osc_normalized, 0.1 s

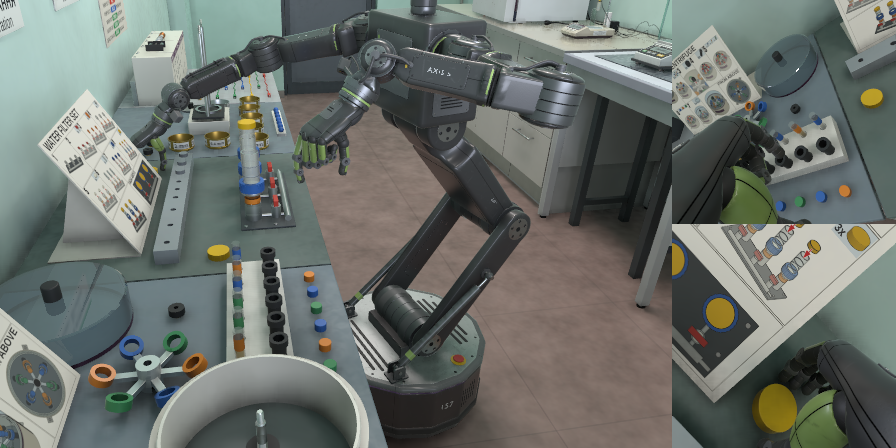R 673 -378 797, 0 -1 -100, 100 -1 0, 60, tips 15 9 124, 21 85 126, 4 84 126, -12 85 122, -28 87 109. L 439 329 1013, -1 0 -100, -100 1 1, 46, tips 15 -5 124, 15 -88 125, 6 -44 74, -10 -40 66, -21 -38 59. Base. Camera 822 1194 1409, -38 -80 -47, -90 43 1

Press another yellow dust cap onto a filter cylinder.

[0.000, 0.000, 0.000, 0.000, 0.000, 0.000, -0.06, 0.000, 0.000, 0.000, 0.000, 0.000, 0.000, 0.000, 0.000, 0.000, 0.000, 0.000, 0.000, 0.000, 0.000, 0.000, 0.000, 0.000, 0.000, 0.000, 0.000, 0.000, 0.04, 0.000, 0.000, 0.000, 0.000, 0.000, 0.000, 0.000, 0.000, 0.000, 0.000, 0.000, 0.000, 0.000, 0.000, 0.000, 0.000, 0.000, 0.000]
